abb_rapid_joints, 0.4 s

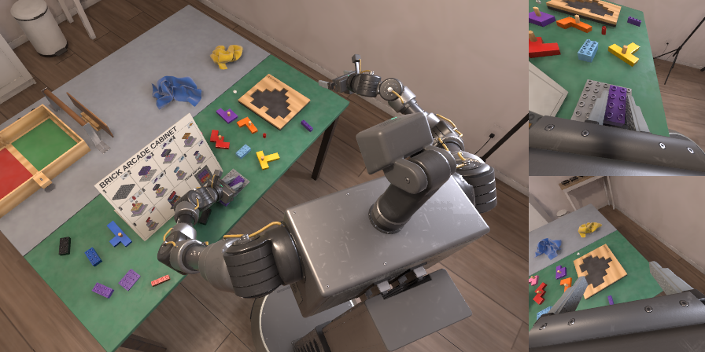R joints 42 36 -34 84 -34 -41 -115, 740 -321 286, 81 12 -57, 14 -99 0, 110. L joints 28 28 -51 60 -33 12 -159, 560 158 29, 40 -74 -53, -88 -48 0, 31. Torso joints 866. Base. Camera -110 324 1297, 45 -20 -87, -35 -94 3
T_ROB_R: MoveAbsJ [41.8,35.8,-33.7,83.8,-33.9,-40.6,-114.9], vmax, fine, tool0;
T_ROB_R: g_MoveTo 110.0;
T_ROB_L: MoveAbsJ [28.4,28.2,-50.7,59.6,-33.2,12.4,-158.5], vmax, fine, tool0;
T_ROB_L: g_MoveTo 30.6;
Set_torso [865.9];
Set_base [0.0,0.0,0.0];

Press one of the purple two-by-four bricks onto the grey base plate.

T_ROB_R: MoveAbsJ [41.7,35.9,-33.6,84.2,-34.1,-40.8,-114.7], vmax, fine, tool0;
T_ROB_L: MoveAbsJ [28.2,30.0,-53.5,63.2,-29.9,11.2,-155.5], vmax, fine, tool0;
T_ROB_L: g_MoveTo 40.6;
